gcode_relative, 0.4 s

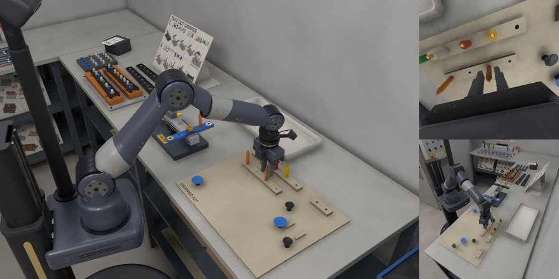R 627 -17 63, 0 0 -100, 26 -97 0, 26. Camera 144 -961 972, 23 77 -59, 95 -30 -3

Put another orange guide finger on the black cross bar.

G91 G1 X0.1 Y0.3 Z-2.9 A0.0 B0.0 C0.0 S0.0
